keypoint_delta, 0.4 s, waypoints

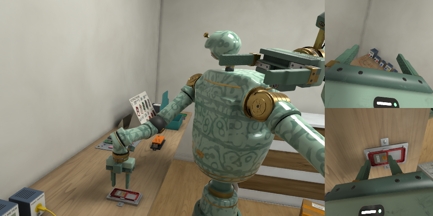R -143 552 825, 1 100 1, 99 -1 -17, 49. L 144 14 379, -94 7 -33, -34 -16 93, 110. Base. Camera 608, 2 24 97, 100 -6 0

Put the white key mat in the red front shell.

R487489611484497496490499557 L500500501 B500500500
